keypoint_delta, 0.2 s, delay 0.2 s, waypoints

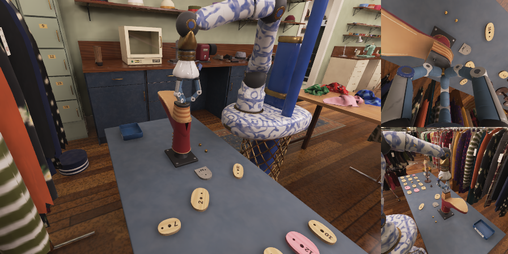R -11 230 655, 0 100 0, 47 0 -88, 6, tips 0 -15 133, 8 4 134, -8 6 133. Base. Camera 1257, 2 46 89, 100 -4 0

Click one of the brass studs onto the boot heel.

R499498500498499505503499497t500498500i501501500m499501500 B500500500
